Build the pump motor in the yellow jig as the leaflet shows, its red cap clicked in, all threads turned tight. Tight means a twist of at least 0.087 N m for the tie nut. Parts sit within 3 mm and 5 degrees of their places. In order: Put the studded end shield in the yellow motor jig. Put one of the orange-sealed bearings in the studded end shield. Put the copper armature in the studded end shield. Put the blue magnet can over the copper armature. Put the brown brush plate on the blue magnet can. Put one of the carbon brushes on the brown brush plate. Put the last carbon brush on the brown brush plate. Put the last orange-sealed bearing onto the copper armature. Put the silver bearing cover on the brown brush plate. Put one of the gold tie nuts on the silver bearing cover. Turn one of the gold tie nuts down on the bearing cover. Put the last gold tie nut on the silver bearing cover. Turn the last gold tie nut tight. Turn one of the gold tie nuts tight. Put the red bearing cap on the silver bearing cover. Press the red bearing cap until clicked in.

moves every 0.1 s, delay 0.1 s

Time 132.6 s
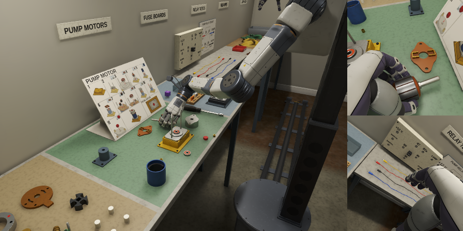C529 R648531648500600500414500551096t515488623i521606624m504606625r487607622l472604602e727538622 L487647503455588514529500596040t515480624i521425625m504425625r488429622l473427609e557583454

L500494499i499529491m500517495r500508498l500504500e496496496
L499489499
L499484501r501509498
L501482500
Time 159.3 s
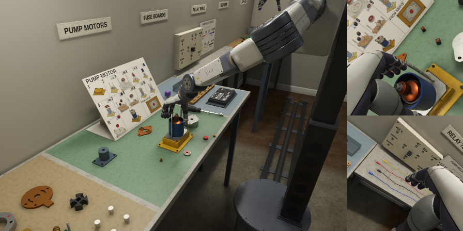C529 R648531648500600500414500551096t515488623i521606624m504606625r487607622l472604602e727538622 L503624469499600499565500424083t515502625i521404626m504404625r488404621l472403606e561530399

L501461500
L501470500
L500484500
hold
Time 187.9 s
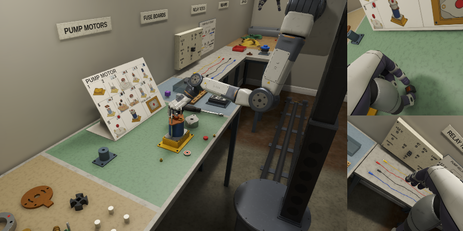C529 R648531648500600500414500551096t515488623i521606624m504606625r487607622l472604602e727538622 L501649509497600499594503533006t515468625i516437625m506456574r490460566l479461559e588599460

Lt500495500i501505500
Lt500499499i500502499
Lt500495498i501506498m500500499r500500499
Lt501490496i502511496m500500497r500500497l500500498
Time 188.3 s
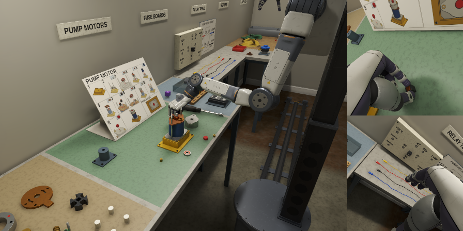C529 R648531648500600500414500551096t515488623i521606624m504606625r487607622l472604602e727538622 L501649509497600499594503533001t515465625i516441626m506456574r490460566l479461559e588599460

Lt501486496i502512496
Lt501487496m500500497r500500497l501500497
L500498500m500500497r500500497
L500494500m500500497r500500497l501499498
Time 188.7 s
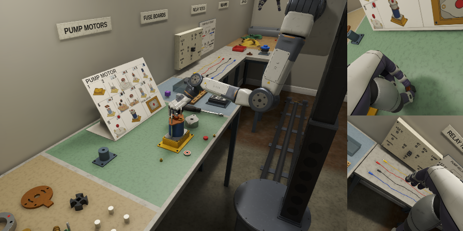C529 R648531648500600500414500551096t515488623i521606624m504606625r487607622l472604602e727538622 L501649509497600499594503533000t515464624i516442625m506456571r490460563l479461557e588599460

L500489500t502488496m500500497r500500497l500500498
L500485500
L500487500m500500497r500500497l500500498
L500492500
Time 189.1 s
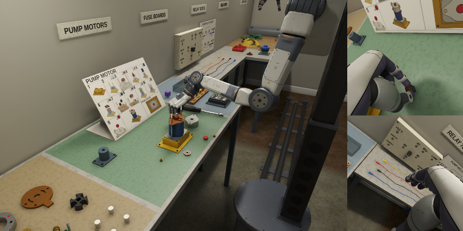C529 R648531648500600500414500551096t515488623i521606624m504606625r487607622l472604602e727538622 L501646509497600499594503533000t515464624i516442625m506456568r491460560l479461555e588599460

hold
Lm500500497r499499498l500499498
hold
L500499500500501500500
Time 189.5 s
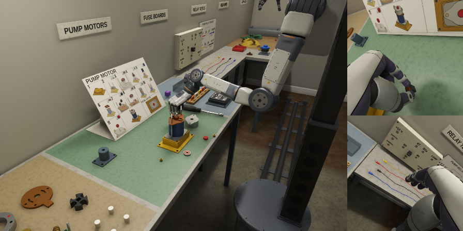C529 R648531648500600500414500551096t515488623i521606624m504606625r487607622l472604602e727538622 L501644509497600499594503533000t515464624i516442625m506456565r491460558l479460553e588599460

L500495499500505500500m500499499r500498499l500499499
L500489497500510501500e497497482
L500484495500515502500e496495473
L501480494500518502500
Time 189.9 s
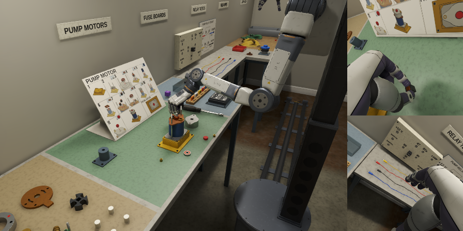C529 R648531648500600500414500551096t515488623i521606624m504606625r487607622l472604602e727538622 L501642509496600499596504528000t515464624i516442625m506455563r490458556l478459551e587599457

L501478494500520502500
L501477494500521502500
L501478494500521502500
L501477494501521502500
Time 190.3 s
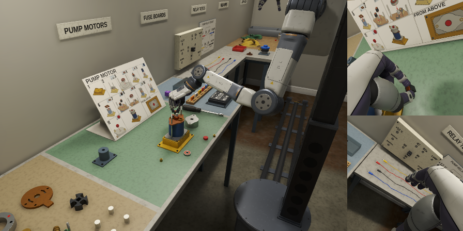C529 R648531648500600500414500551096t515488623i521606624m504606625r487607622l472604602e727538622 L502634506493600500600507503000t515464624i516442625m506455563r490458556l478459551e585596446

L501477494501521502500
L501477493501521502500
L501478493501521502500
L501478493501521502500
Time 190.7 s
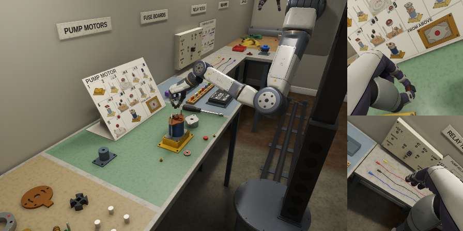C529 R648531648500600500414500551096t515488623i521606624m504606625r487607622l472604602e727538622 L502625504491600503597510476000t515464624i516442625m506455563r490458556l478459551e582590433

L500477494501521502500e485470465
L501477494501521502500e484466465
L500478494502521502500
L501478494502521502500
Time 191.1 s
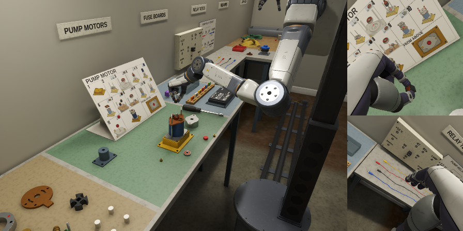C529 R648531648500600500414500551096t515488623i521606624m504606625r487607622l472604602e727538622 L502617502489599506586513451000t515464624i516442625m506455563r490458556l478459551e577579420

L500477494502521502500
L501477493502521501500
L501479492502521501500
L501482491502521501500
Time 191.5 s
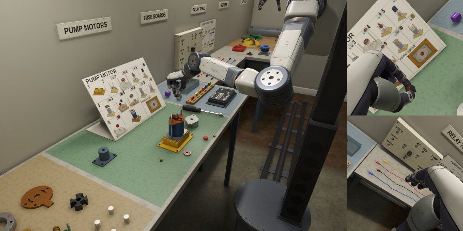C529 R648531648500600500414500551096t515488623i521606624m504606625r487607622l472604602e727538622 L502608500489599511569516429000t515464624i516442625m506455563r490458556l478459551e571564409

L501485488502521501500
L501488486502521501500
L501491482502521500500
L501494480503521500500
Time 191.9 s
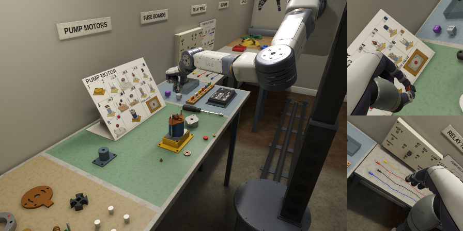C529 R648531648500600500414500551096t515488623i521606624m504606625r487607622l472604602e727538622 L503602496491598516547518414000t515464624i516442625m506455563r490458556l478459551e566548402

L501497478503521500500
L502499478503521500500
L502500477503521500500
L502500477503521501500
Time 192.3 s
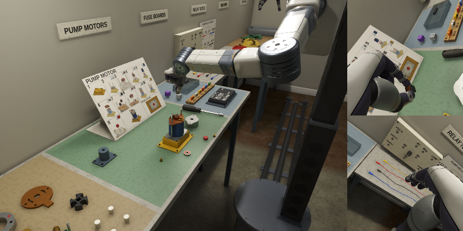C529 R648531648500600500414500551096t515488623i521606624m504606625r487607622l472604602e727538622 L503601488496598521522521405000t515464624i516442625m506455563r490458556l478459551e567545400

L502501477503522501500
L502501477502522500500
L502502477502522500500
L502504477502521500500
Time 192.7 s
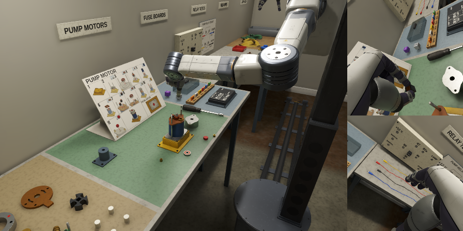C529 R648531648500600500414500551096t515488623i521606624m504606625r487607622l472604602e727538622 L504601479501597525495526403000t515464624i516442625m506455563r490458556l478459551e567549402

L501505478502521499500
L501507478502521499500
L501510478502521499500
L502514480501519499500
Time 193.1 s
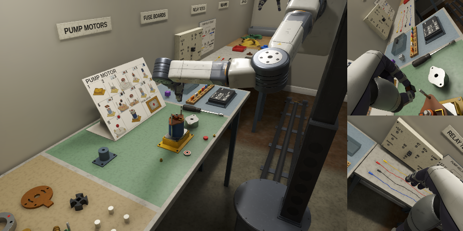C529 R648531648500600500414500551096t515488623i521606624m504606625r487607622l472604602e727538622 L505602471509596527469529409000t515464624i516442625m506455563r490458556l478459551e563553406

L501523487501513499500
L501532493500507499500
L501534498t503488496r500499500
L500529499499501500500
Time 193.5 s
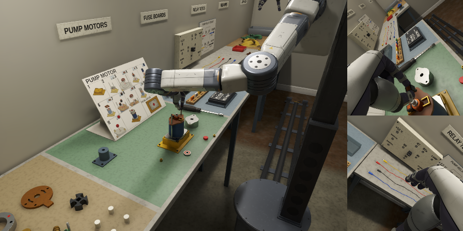C529 R648531648500600500414500551096t515488623i521606624m504606625r487607622l472604602e727538622 L506610465515595527454531417000t515464624i516442625m506455563r490458556l478459551e559558413

L500517500
hold
hold
hold
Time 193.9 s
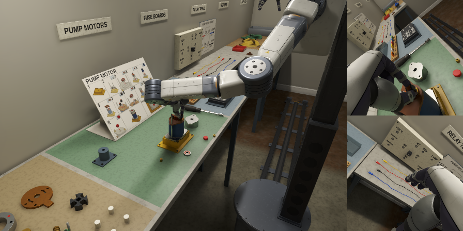C529 R648531648500600500414500551096t515488623i521606624m504606625r487607622l472604602e727538622 L506618465515595526453530417000t517464624i516442625m506455563r490457556l478459551e559561416

hold
L498502501
L497504501
L498505501
L499503500
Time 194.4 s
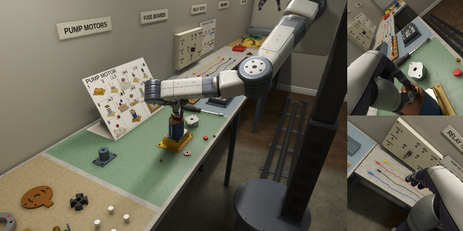C529 R648531648500600500414500551096t515488623i521606624m504606625r487607622l472604602e727538622 L505619465515595526453530417000t517464624i516442625m506455563r490457556l478459551e558561416

L499502498
L498501498499500501500
L500500500493500504500
L501500503487500508500e504487485
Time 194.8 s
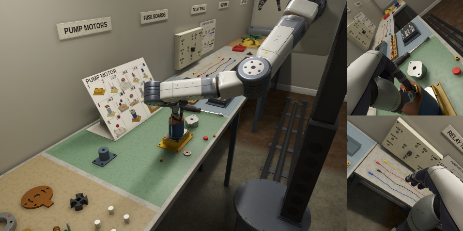C529 R648531648500600500414500551096t515488623i521606624m504606625r487607622l472604602e727538622 L505620465515595526453530417000t517464624i516442625m506455563r490457556l478459551e558562417

L503500505483500510500t500488496
L504501505483500510500
L503501504488500507500
L502502502
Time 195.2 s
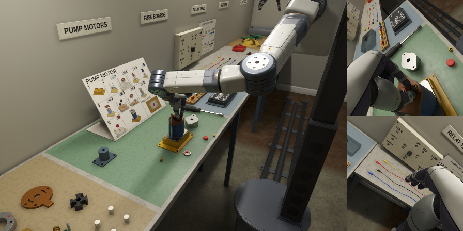C529 R648531648500600500414500551096t515488623i521606624m504606625r487607622l472604602e727538622 L505620466504600507450508414000t516464624i516442625m506455563r490457556l478459551e559557412

L500503501
L500503500
hold
hold
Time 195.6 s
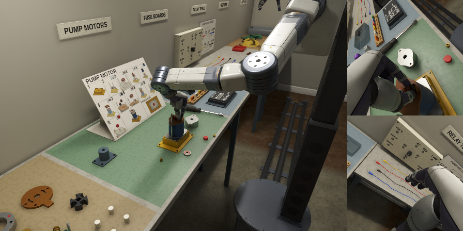C529 R648531648500600500414500551096t515488623i521606624m504606625r487607622l472604602e727538622 L506621466501600502450503413000t516463624i516442625m506455563r490457556l478459551e560556411

hold
Lt501494498i501506498
Lt500499500i500501500
Lt500502500i500498500
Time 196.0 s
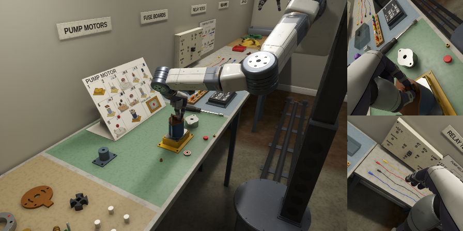C529 R648531648500600500414500551096t515488623i521606624m504606625r487607622l472604602e727538622 L506621466501600502450503413000t516464624i516442625m506455563r490457556l478459551e560556411

Lt500504500i500496500
Lt500507500i499494500m500500502r500501502l500501501
Li499494500m500501506r500500504l501503503
Lt499504500i499497500m500501504r500501504l500502505
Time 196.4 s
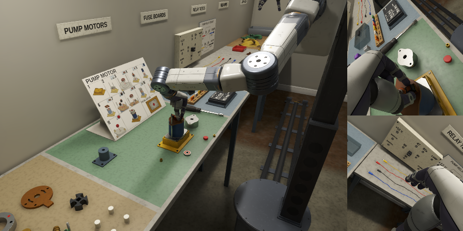C529 R648531648500600500414500551096t515488623i521606624m504606625r487607622l472604602e727538622 L506621466501600502450503413007t516468624i516438625m506455563r490457556l478459551e560556411

Lm500501507r500502507
L500496500l500500502
L500488500m500500505l500499503
L500478500r500500502
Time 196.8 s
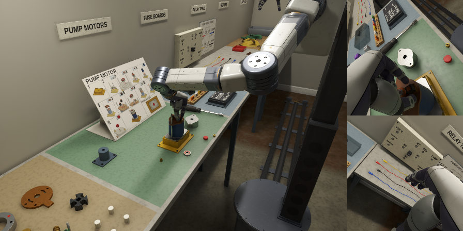C529 R648531648500600500414500551096t515488623i521606624m504606625r487607622l472604602e727538622 L506621466501600502450503413011t515471624i515434626m506457571r490460564l478461556e560556411

L500471500m500500502
L500471500m500500502r500500501l501500501
L500476500
L500485500l501500501
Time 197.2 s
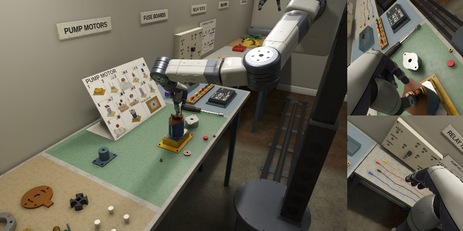C529 R648531648500600500414500551096t515488623i521606624m504606625r487607622l472604602e727538622 L505611466501600502450503413011t515472624i515434626m506457573r490460565l478460558e560552408

L500493500l500501501
hold
hold
hold
L506505490502498504500t500510500i500490500
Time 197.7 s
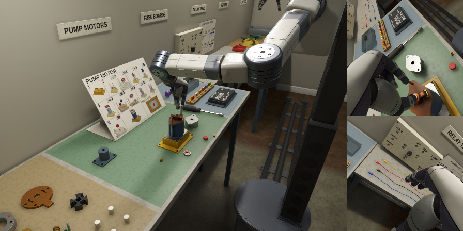C529 R648531648500600500414500551096t515488623i521606624m504606625r487607622l472604602e727538622 L506607466501600502450503413011t515472624i515434626m506456574r490460566l479461559e559550408

L511509481504496507500
L514511476504496509500i500492500e521462470
L513510479504496509500e516460476
L511510482504497508500e515470482
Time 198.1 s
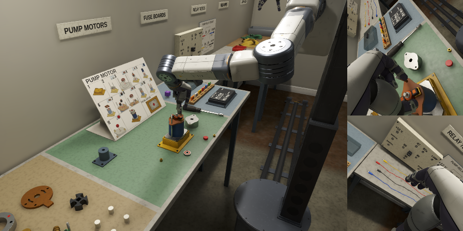C529 R648531648500600500414500551096t515488623i521606624m504606625r487607622l472604602e727538622 L508610461494600506453503412025t515481624i515425626m506456574r490460566l479461559e565543400

L510511484504497508500e521492486
L511516482504496509500e536518487
L515525476505493513500
L517535473506491516500
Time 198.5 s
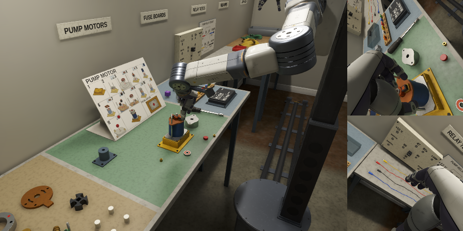C529 R647531648500600500414500551096t515488623i521606624m504606625r487607622l472604602e727538622 L512614455483598510457502410026t515481624i515425626m506456574r490460566l479461559e573538394

L516542475506491518500
L512546482506492518500
L510550486506492518500e547543513
L505546490504493514500
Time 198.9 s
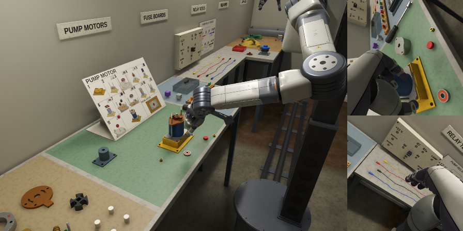C529 R648530647500600500414500551096t515488623i521606624m504606625r487607622l472604602e727538622 L517628446461591515467501406026t515481624i515425626m506456574r490460566l479461559e595554393

L500538495502496509500
L496524499
hold
hold
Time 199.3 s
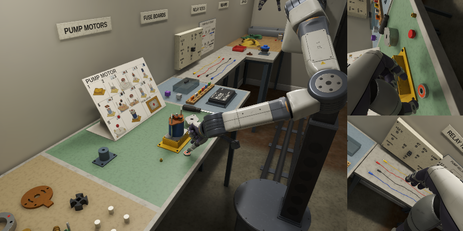C529 R648531648500600500414500551096t515488623i521606624m504606625r487607622l472604602e727538622 L517643443448584516473501404026t515481624i515425626m506456574r490460566l479461559e603566399

hold
hold
L500500500
hold
L498505501
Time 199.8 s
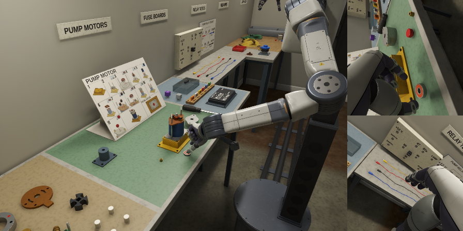C529 R648531648500600500414500551096t515488623i521606624m504606625r487607622l472604602e727538622 L516643443448584516472501404026t515481624i515425626m506456574r490460566l479461559e603566399

L495512501
L493519502
L493520502
L495516502
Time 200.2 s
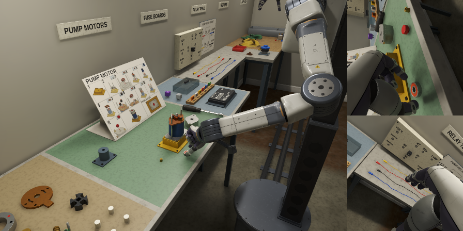C529 R648531648500600500414500551096t515488623i521606624m504606625r487607622l472604602e727538622 L515648444448584516472501404026t515481624i515425626m506456574r490460566l479461559e601569401

L497509501
hold
hold
hold
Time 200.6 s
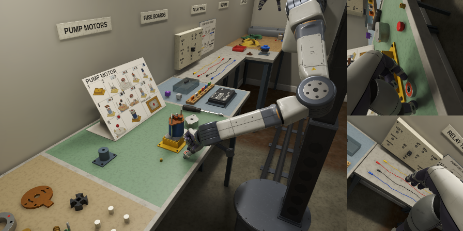C529 R648531648500600500414500551096t515488623i521606624m504606625r487607622l472604602e727538622 L513651444447584516472501404026t514482624i515425625m506456574r490460566l479461559e599572404

Lt501494500i500505500
hold
Li500506500
Lt502495500i501506500
Lt502496500i501507500
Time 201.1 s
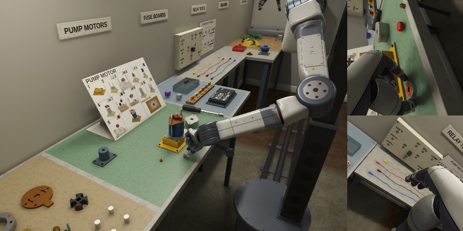C529 R648531648500600500414500551096t515488623i521606624m504606625r487607622l472604602e727538622 L513651444447584516472501404020t513477624i514428626m506456574r490460566l479461559e599572404

Lt502496500i501507500
Lt501496500i500508499
Lt501496500i501508499
Lt501500500i500504499
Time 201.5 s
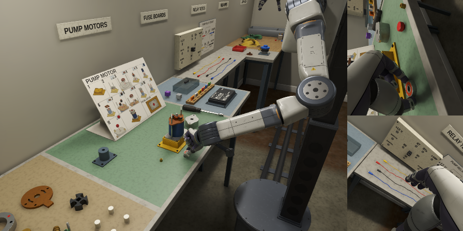C529 R648531648500600500414500551096t515488623i521606624m504606625r487607622l472604602e727538622 L513651444447584516472501404015t514474624i515432626m506456574r490460566l479461559e599572404

Lt502496499i501507498m500500499
Lt502491498i502511497m500500497r500500497l501499498
Lt502488497i502513496
L500502499i502512497m500500497l501500497
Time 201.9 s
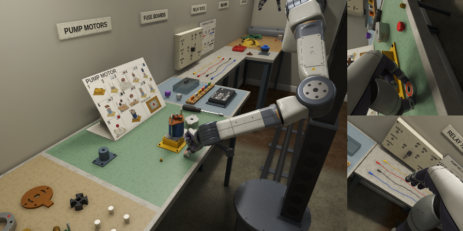C529 R648531648500600500414500551096t515488623i521606624m504606625r487607622l472604602e727538622 L513651444447584516472501404014t514474624i515434625m506456573r490460565l479461558e599572404

L500498499m500500497r500500497l500500498
L500494499m500500497l500500498
L500488499t502490498i501510498m500500497r500500497l500500498
L500484500501500500500t501494499i500506499m500500497r500500497l500499498
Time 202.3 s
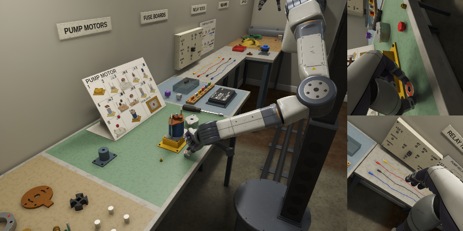C529 R648531648500600500414500551096t515488623i521606624m504606625r487607622l472604602e727538622 L513650444448584516472501404014t514474624i515435625m507456569r491460561l479460556e599571403

L501488500t501495499i500505499m500500497l500499498
Lr499499499
Li501505499r499498500
hold
hold
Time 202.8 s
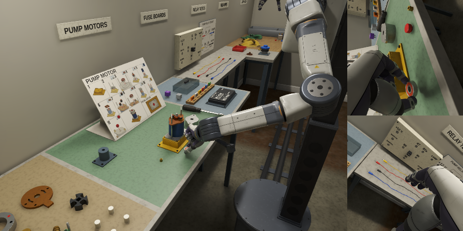C529 R648531648500600500414500551096t515488623i521606624m504606625r487607622l472604602e727538622 L514646444448584517472502404014t515474624i515434626m507456566r490459559l478459553e600569401

L499487502500496500500e502489492
L499474504500492500500
L497457507500488500500m500500501
L497450508500485500500
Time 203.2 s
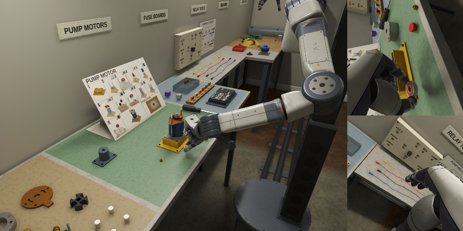C529 R647531648500600500414500551096t515488623i521606624m504606625r487607622l472604602e727538622 L513642445447584514477502403014t515474624i515434626m507456566r490458559l478459553e601566399

L496444510500484500500
L497444511500484500500t500494499e507467483
L495445514500484500500t500492498i501507498e510483491
L493448517500483500500t500491498i501508498m500499499r500500499l500500499e512506502
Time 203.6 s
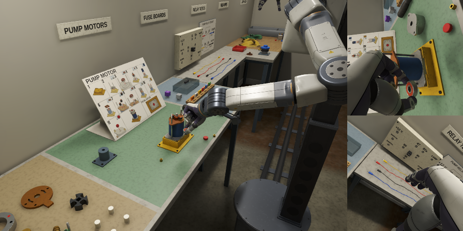C529 R648531648500600500414500551096t515488623i521606624m504606625r487607622l472604602e727538622 L512622447446584503496501400014t515474624i515434626m507456566r490458559l478459553e605554392

L488460527500481500500t500490498i501509498m500499498r500499498l500499498e502524512
L482476538501481500500t501489497i501510497e485532518
L479497545501482500500t501488497i501512497m500500498r500499498e474538525
L479513543500484500500m500500498
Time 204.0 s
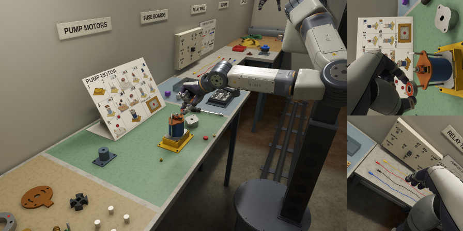C529 R648531648500600500414500551096t515488623i521606624m504606625r487607622l472604602e727538622 L508606457446584491519501402014t514474624i515435626m507455565r490457558l478459552e605559394

L485522530500489500500t501494499i501507498l500500499
L493523514t501497500i501504499r500500499
L500516503500498500500t499505503i499496503m499501511r500503509l501503508
Lt499503503i499496503
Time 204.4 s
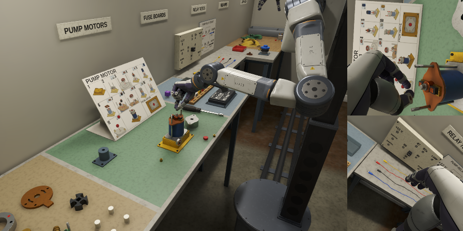C529 R647531648500600500414500551096t515488623i521606624m504606625r487607622l472604602e727538622 L502612469448584483534501406000t516463622i517446623m507455563r490457556l478458551e598572404

Lt499501502i499498502
Lt500496500i500504500r500500503
Lt500494500
Lt500495500i500505500
